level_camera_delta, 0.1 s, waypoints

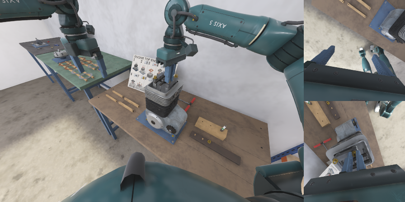R 72 219 373, 0 100 0, -77 0 -64, 11. L -244 195 386, 0 100 0, 94 0 -34, 110. Base. Head -7 43. Camera 581, 0 68 73, 100 0 0

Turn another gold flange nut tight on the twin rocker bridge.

R501500500500556500497 L501500500500502500500 B500500500 E501500
